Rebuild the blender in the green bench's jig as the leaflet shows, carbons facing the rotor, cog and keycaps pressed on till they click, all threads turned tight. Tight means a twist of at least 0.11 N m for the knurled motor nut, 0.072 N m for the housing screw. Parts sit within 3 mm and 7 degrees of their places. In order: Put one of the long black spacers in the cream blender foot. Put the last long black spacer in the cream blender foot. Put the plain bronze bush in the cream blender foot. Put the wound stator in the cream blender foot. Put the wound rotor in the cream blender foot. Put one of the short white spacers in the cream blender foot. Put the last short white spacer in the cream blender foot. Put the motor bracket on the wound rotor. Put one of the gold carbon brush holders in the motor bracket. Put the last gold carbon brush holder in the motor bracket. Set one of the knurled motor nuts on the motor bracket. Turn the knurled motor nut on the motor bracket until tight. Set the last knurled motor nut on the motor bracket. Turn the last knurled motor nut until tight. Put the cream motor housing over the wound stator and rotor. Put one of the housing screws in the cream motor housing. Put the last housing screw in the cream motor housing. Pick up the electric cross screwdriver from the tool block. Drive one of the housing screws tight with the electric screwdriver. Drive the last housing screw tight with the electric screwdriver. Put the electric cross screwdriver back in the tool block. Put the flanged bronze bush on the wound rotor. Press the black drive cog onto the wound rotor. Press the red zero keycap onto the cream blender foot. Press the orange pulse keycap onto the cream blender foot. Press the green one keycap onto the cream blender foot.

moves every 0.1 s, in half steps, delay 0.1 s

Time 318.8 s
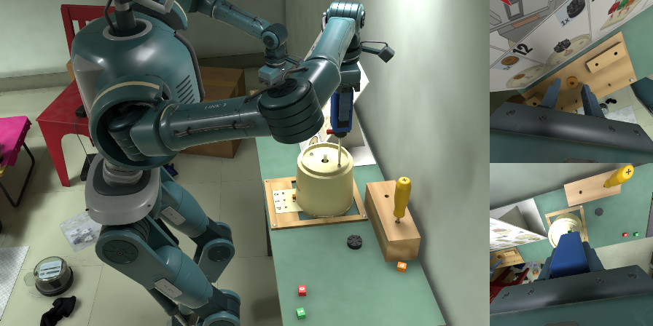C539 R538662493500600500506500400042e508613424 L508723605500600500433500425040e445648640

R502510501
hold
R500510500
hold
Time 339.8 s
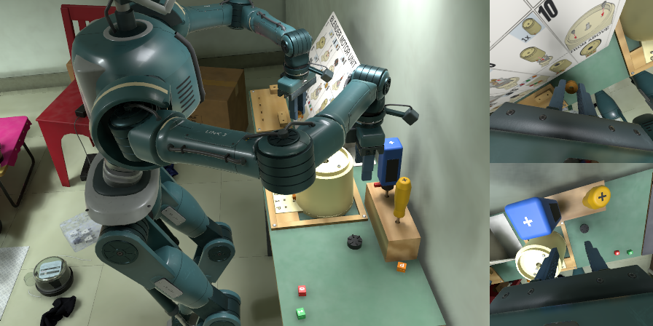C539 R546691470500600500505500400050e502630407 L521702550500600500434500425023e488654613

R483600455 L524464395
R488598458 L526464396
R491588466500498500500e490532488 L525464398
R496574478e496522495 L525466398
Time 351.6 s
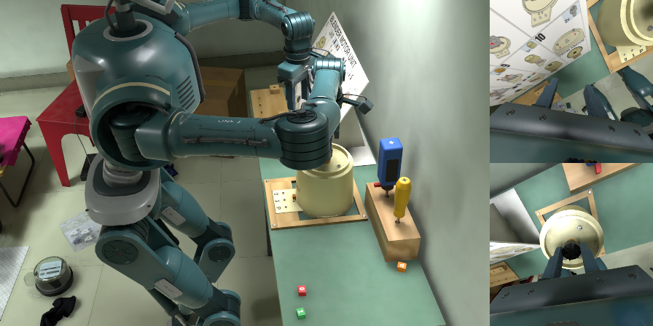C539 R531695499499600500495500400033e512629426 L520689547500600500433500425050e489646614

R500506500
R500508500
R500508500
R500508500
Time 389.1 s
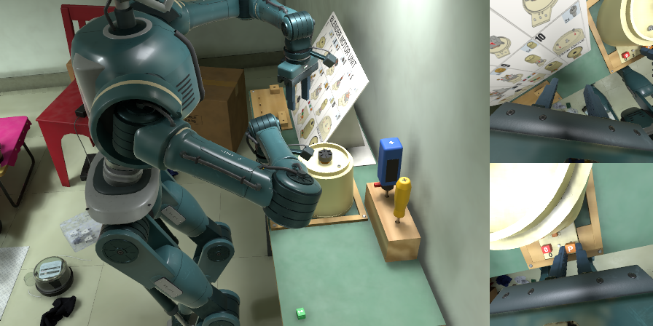C539 R504723490516599501505500400017e506653417 L520689547500600500433500425050e489645614

R503510499
R503510499
R500510500501500498500
R500508500
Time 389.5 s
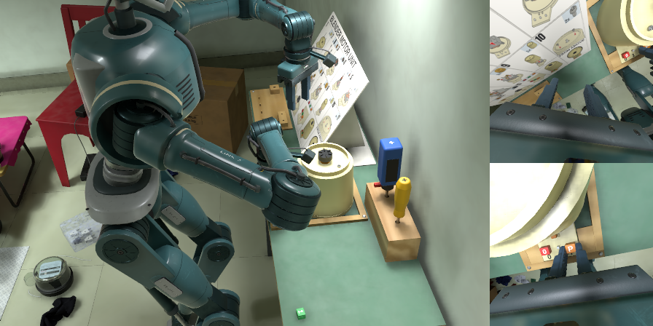C539 R505725490515599501506501400017e506654416 L520689547500600500433500425050e489645614

R500506500
R500504500
R500504500
R500504500
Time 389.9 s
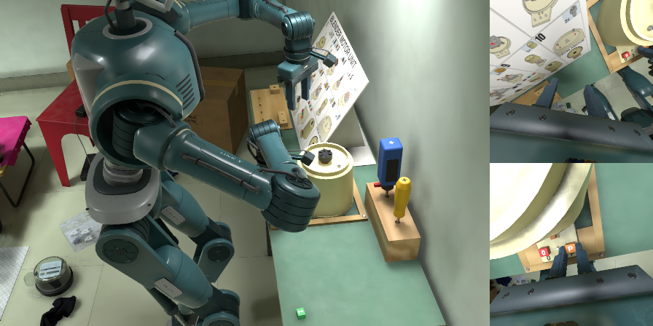C539 R505726490516599502506501400017e506654416 L520689547500600500433500425050e489645614

R500506500
R500508500
R500506500
R500506500
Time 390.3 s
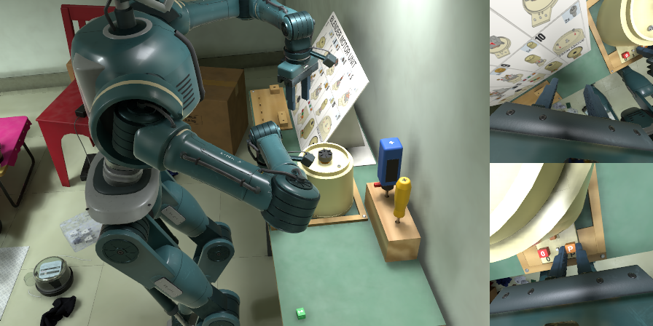C539 R505727490516599502506501400017e506655416 L520689547500600500433500425050e489646614

R500506500
R500500500
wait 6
R500504500
R500506500
R500510500
R500512500
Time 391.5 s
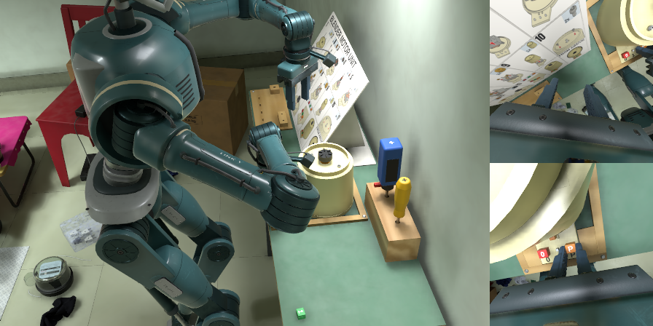C539 R505727490516599502506501400017e506655417 L519689547500600500433500425050e489645614

R498514499
R498514499
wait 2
R498510499
R498506499
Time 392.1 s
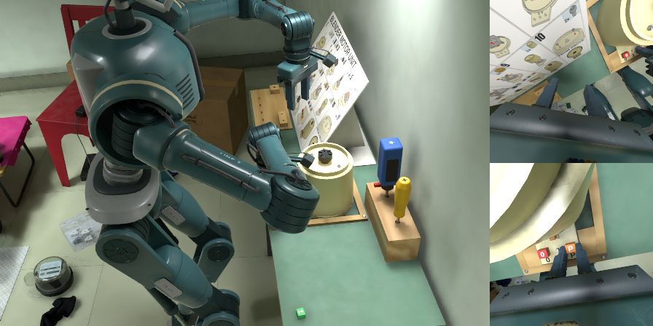C539 R505728490517599502506501400017e505656417 L519689547500600500433500425050e489646614

R498500499
R498498499
R498496499
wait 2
R500500500
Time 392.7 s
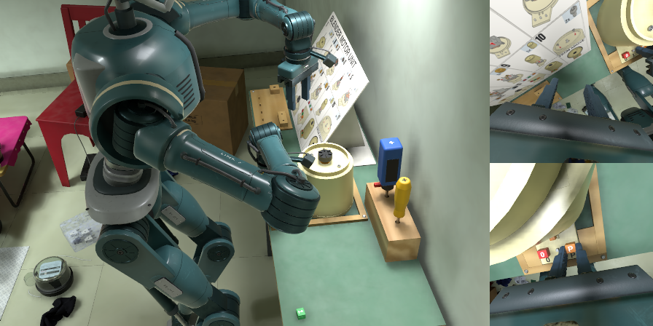C539 R505728490516599502506501400017e505655416 L520689547500600500433500425050e489646614

hold
hold
hold
R500500500500500500510
R500500500500500500506
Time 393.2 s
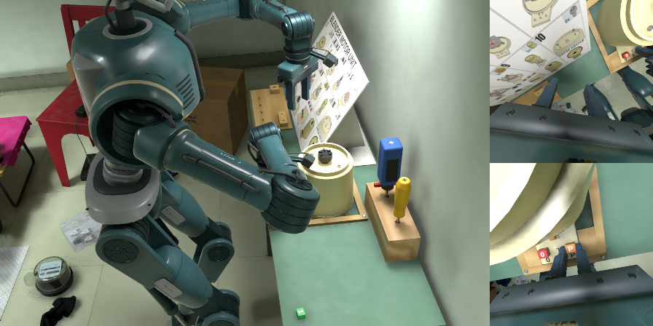C539 R505728490516599502506501400022e505655416 L520689547500600500433500425050e489645614

hold
hold
R500494500
R498482499
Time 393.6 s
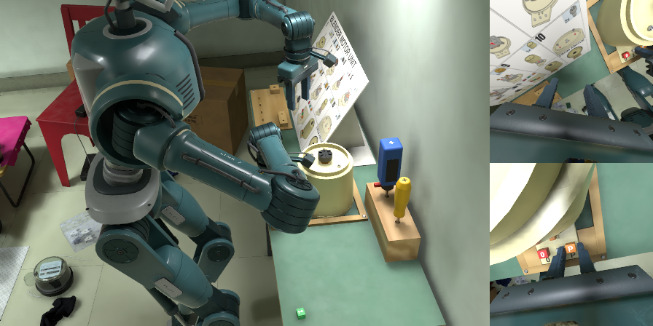C539 R505727490516599502506501400023e506655416 L520689547500600500433500425050e489646614

R498468495
R500456487
R500456470500498500511
R501472446499498497500
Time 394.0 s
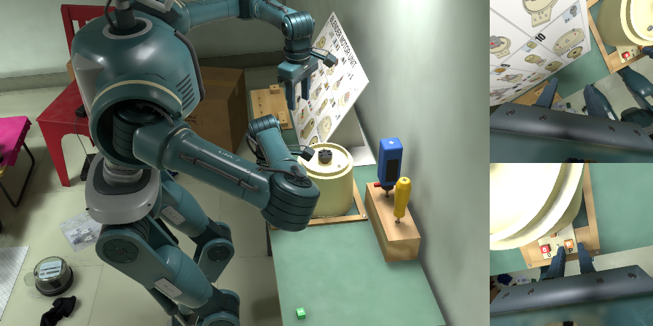C539 R505720488516599502506501400023e505652414 L520689547500600500433500425050e489646614

R502488424500496496500
R501500403500496496500
R499504391500496496500
R499506386498494495500
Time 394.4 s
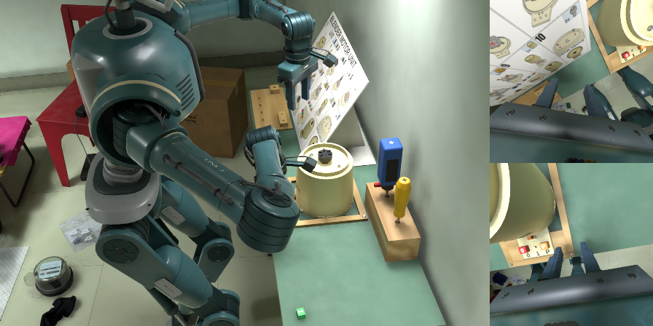C539 R505718471519598502509501400034e496647399 L520689547500600500433500425050e489646614

R500506389498494495500
R500506389500494496500
R499506386500496496500
R500506389501496494500
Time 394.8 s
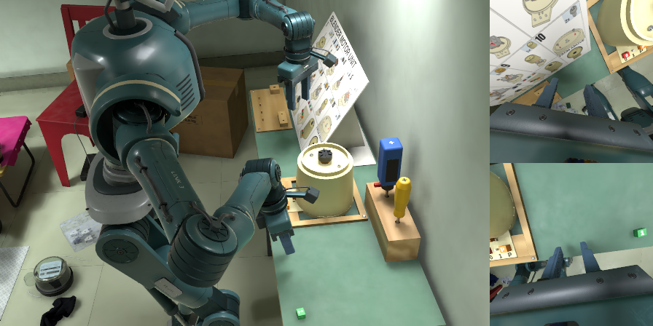C539 R505719448522597504513501401034e471642381 L520689547500600500433500425050e489646614

R500508389499494493500
R499508391498494495500
R499508400500496496500
R500510419500496496500
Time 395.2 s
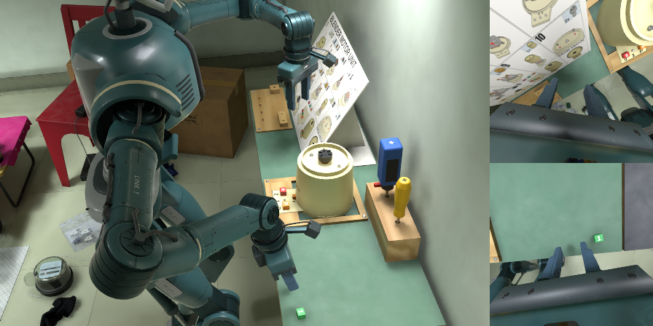C539 R506721423527596505517500401034e441636373 L520689547500600500433500425050e489646614

R501512439e458494498
R501512460e476500499
R501510473e487500500
R501506485e494498499
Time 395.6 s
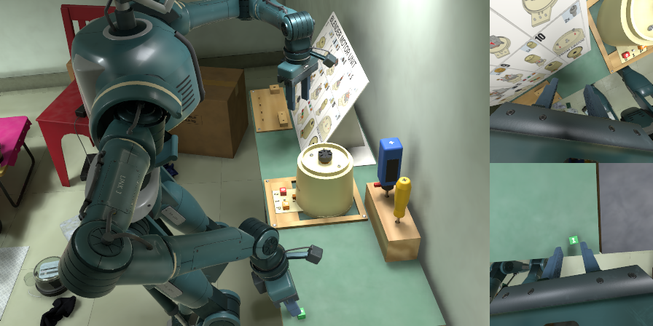C539 R506723414528596505519500402034e435635373 L520689547500600500433500425050e489646614

R500504491501500498500e496498498
Re496500498
hold
hold
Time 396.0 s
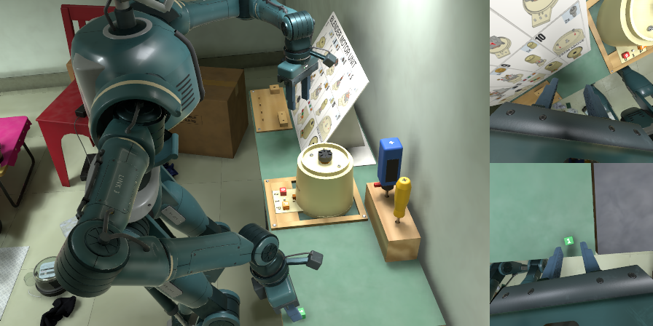C539 R506724412529596506519500402034e434635373 L520689547500600500433500425050e489645614

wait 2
R507508504500502500500
R512516507500506500500
R512520507
R509518505
